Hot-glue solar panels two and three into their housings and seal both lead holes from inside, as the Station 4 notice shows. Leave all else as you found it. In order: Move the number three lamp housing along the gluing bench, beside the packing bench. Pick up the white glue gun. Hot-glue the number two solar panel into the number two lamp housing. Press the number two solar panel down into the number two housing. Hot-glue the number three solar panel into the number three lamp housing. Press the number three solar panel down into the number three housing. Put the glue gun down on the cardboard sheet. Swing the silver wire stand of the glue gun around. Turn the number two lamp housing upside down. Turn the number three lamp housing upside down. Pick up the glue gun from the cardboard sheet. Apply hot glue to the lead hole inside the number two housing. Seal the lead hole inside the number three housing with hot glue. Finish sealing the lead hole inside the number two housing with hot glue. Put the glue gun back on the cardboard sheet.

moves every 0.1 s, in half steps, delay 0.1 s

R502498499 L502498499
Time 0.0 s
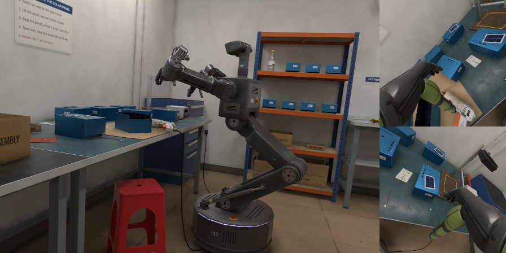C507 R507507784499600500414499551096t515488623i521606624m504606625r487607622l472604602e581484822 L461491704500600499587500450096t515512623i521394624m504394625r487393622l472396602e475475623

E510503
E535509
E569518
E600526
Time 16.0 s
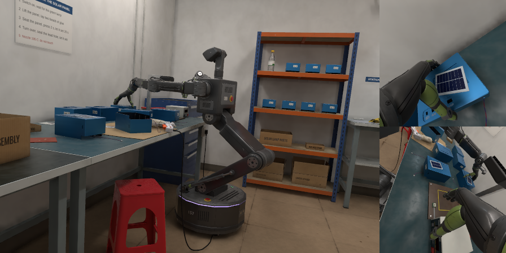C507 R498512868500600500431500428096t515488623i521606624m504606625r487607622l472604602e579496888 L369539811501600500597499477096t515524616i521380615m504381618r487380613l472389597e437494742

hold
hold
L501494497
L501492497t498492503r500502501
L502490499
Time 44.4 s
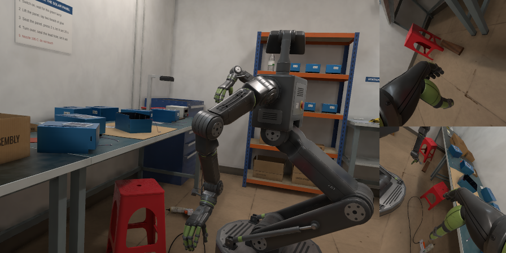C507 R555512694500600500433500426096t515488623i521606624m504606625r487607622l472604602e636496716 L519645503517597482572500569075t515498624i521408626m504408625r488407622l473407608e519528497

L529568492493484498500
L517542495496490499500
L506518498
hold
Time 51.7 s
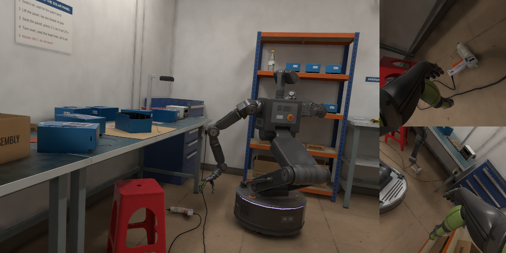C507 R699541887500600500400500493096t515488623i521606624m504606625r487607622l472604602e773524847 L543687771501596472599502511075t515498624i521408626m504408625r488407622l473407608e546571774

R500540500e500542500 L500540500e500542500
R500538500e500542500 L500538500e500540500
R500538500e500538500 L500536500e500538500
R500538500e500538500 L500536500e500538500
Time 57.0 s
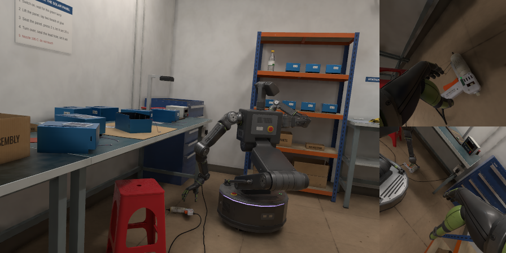C507 R669562892500600500400500495096t515488623i521606624m504606625r487607622l472604602e742546851 L512708778501596472600502509075t515498624i521408626m504408625r488407622l473407608e527602749

E551502
E575504
E599505
E620506
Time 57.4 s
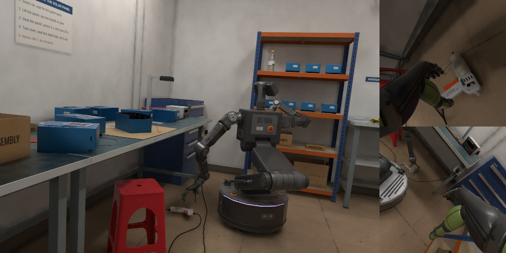C507 R669562892500600500400500495096t515488623i521606624m504606625r487607622l472604602e742546851 L512708778501596472600502509075t515498624i521408626m504408625r488407622l473407608e526602749

E639507
E656508
E668509
E678509
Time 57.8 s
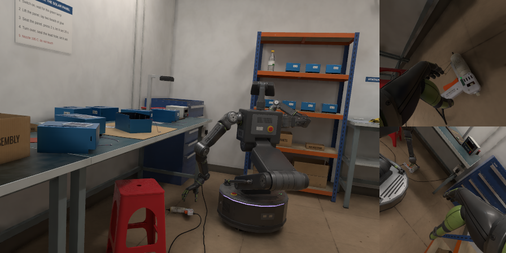C507 R669562892500600500400500495096t515488623i521606624m504606625r487607622l472604602e742546851 L512708778501596472600502509075t515498624i521408626m504408625r488407622l473407608e526602749

E684509
E685509
E682509
E676509
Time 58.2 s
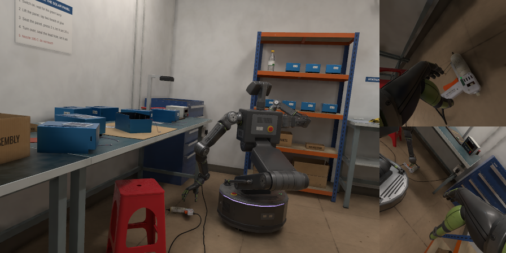C507 R669562892500600500400500495096t515488623i521606624m504606625r487607622l472604602e742546851 L512708778501596472600502509075t515498624i521408626m504408625r488407622l473407608e526602749

E666509
E653508
E637507
E617506
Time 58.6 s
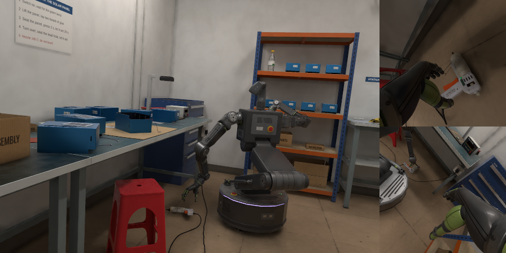C507 R669562892500600500400500495096t515488623i521606624m504606625r487607622l472604602e742546851 L512708778501596472600502509075t515498624i521408626m504408625r488407622l473407608e526602749

E595505
E570504
E544502
hold
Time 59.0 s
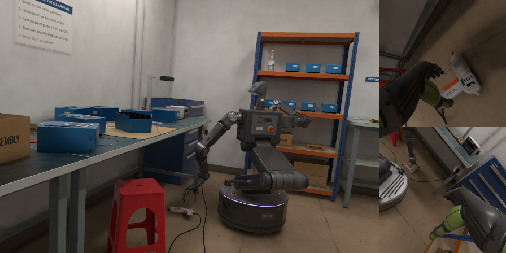C507 R669562892500600500400500495096t515488623i521606624m504606625r487607622l472604602e742546851 L512708778501596472600502509075t515498624i521408626m504408625r488407622l473407608e526602749

hold
hold
hold
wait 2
L498502500
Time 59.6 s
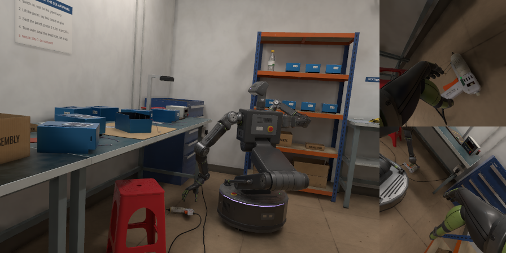C507 R669562892500600500400500495096t515488623i521606624m504606625r487607622l472604602e742546851 L512708778501596472600502509075t515498624i521408626m504408625r488407622l473407608e526602749

L493520495498498500500
L487542490
L489568482498498498500
L494582475
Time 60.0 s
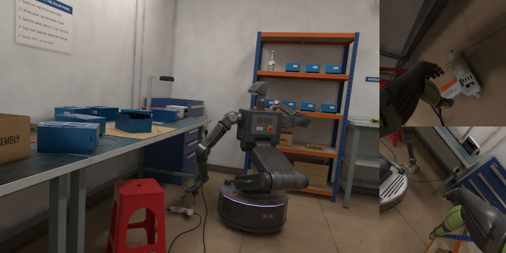C507 R669562892500600500400500495096t515488623i521606624m504606625r487607622l472604602e742546851 L510715776501596471599502510075t515498624i521408626m504408625r488407622l473407608e529604751

L499572478498500500500
L500550484
L499524492
L498506498
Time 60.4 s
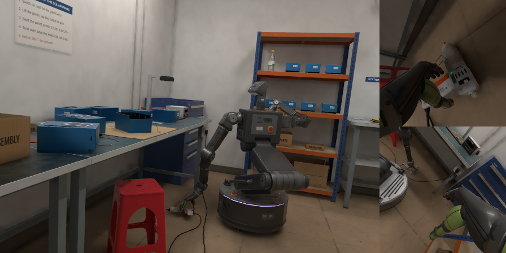C507 R669562892500600500400500495096t515488623i521606624m504606625r487607622l472604602e742546851 L509728772502595470599501511075t515498624i521408626m504408625r488407622l473407608e539613758

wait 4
L500500498
hold
hold
hold
Lt500495500i500504500m500505500r500505500l500504501
hold
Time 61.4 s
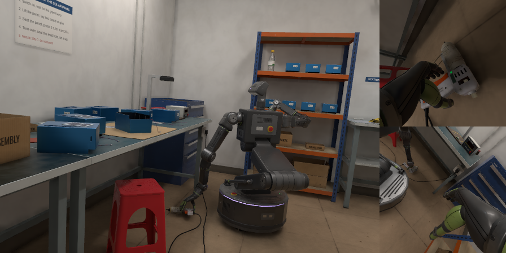C507 R669562892500600500400500495096t515488623i521606624m504606625r487607622l472604602e742546851 L509729772502595470599501511075t515498624i521408626m504408625r488407622l473407608e540614759

Lt500495500i500504500m500505500r500505500l500504501
Lt500495500i500504500m500505500r500505500l500506500
Lt500495500i500504500m500505500r500505500l500506500
Lt500495500i500504500m500505500r500505500l500505500
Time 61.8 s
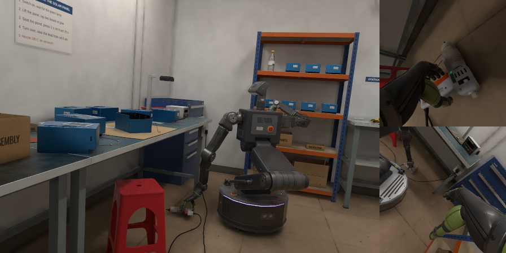C507 R669562892500600500400500495096t515488623i521606624m504606625r487607622l472604602e742546851 L509729772502595470599501511062t515492624i521414626m504415625r488414622l473415609e540614759

Lt500495500i500504500m500505500r500505500l500506500
Lt500496500i500504500m500505500r500505500l500506500
Lt500496500i500505500m500505500r500505500l500505500
Lt500501500i500505500m500499500r500505500l500505500
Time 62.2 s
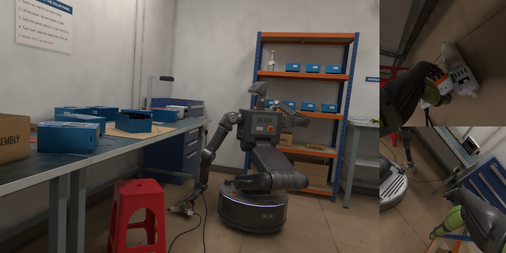C507 R669562892500600500400500495096t515488623i521606624m504606625r487607622l472604602e742546851 L509729772502595470599501511053t515487624i521418626m504420626r488420622l473422609e540614759

Li500505500m500499500r500499500l500506500
Lt500495500i500501500m500502500r500501500l499500500
Lt501486499i500503499m500505499l500498500
Lt501479497i500507499m500506499r500502499
